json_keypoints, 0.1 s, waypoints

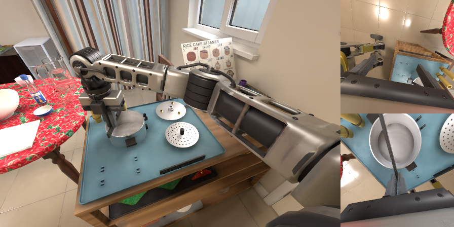R 506 34 148, 1 0 -100, -37 -93 0, 5. L 332 242 273, 0 0 -100, 100 -4 0, 110. Base. Head -22 40. Camera 119 -31 478, 71 -28 -65, -37 -93 0
{"right": {"points": [505.6, 33.6, 268.5, 511.2, 45.7, 148.5, 501.7, 22.0, 148.4]}, "left": {"points": [332.3, 241.7, 392.8, 396.8, 238.9, 272.6, 266.9, 244.6, 273.0]}, "base": [0.0, 0.0, 0.000], "head": [-0.376, 0.704]}

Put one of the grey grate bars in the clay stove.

{"right": {"points": [503.3, -29.4, 268.5, 508.0, -20.6, 148.5, 498.0, -37.9, 148.5]}, "left": {"points": [332.3, 240.7, 393.3, 397.5, 237.4, 273.4, 267.7, 244.1, 273.1]}}
